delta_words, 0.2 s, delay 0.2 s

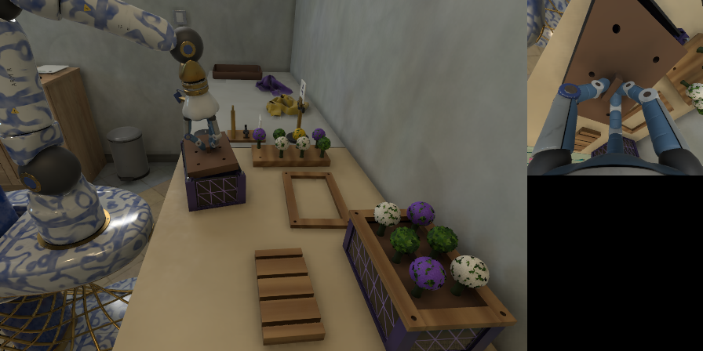R -135 339 687, 12 99 10, 94 -15 32, 4, tips 0 -17 146, 3 5 145, -6 5 144. Base. Camera 1269, 2 54 84, 100 -4 0

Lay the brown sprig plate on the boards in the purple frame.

R right 1 down 10 away 2 tipnear 2 tipleft 1 open 25t500528483i471480470m529483474 B500500500
